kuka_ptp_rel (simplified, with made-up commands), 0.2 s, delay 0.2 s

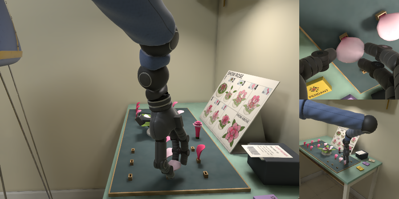R joints 78 67 -109 111 -52 -23 86, 652 -449 860, 24 2 -97, 73 66 19, 41, tips 0 -33 176, 15 34 179, -15 27 176. Torso joints 864. Base. Camera 435 -926 1174, 28 93 -23, 96 -29 -2

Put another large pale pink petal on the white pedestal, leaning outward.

PTP_REL {A1 0.10, A2 -0.07, A3 0.03, A4 0.91, A5 -0.65, A6 -1.92, A7 1.41}
GRIP(26.4)
